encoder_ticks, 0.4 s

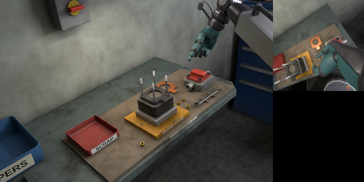R joints 10 109 267 31 -97 47, 789 23 201, -22 81 -55, 69 -27 -67, 16, tips 15 21 122, 15 67 123, 7 36 87, -8 32 78, -18 32 70. Torso joints 494. Base. Camera 30 644 658, 77 -37 -52, -49 -86 -11
2157,3289,267,2405,939,2581,16,15,21,122,15,67,123,7,36,87,-8,32,78,-18,32,70,494,0,0,2048

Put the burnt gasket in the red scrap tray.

2156,3284,233,2515,932,2847,3,16,29,121,16,59,122,7,36,87,-8,31,77,-18,32,70,494,0,0,2048
